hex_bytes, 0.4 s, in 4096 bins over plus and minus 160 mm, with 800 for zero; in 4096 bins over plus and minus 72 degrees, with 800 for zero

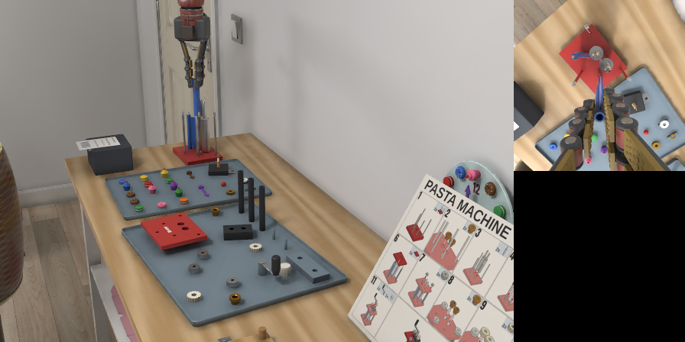R -182 503 1955, 0 100 0, 97 0 -22, 10. Base. Camera 745, 0 37 93, 100 1 0

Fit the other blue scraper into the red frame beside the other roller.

7FE80086C800800800F3F800800800
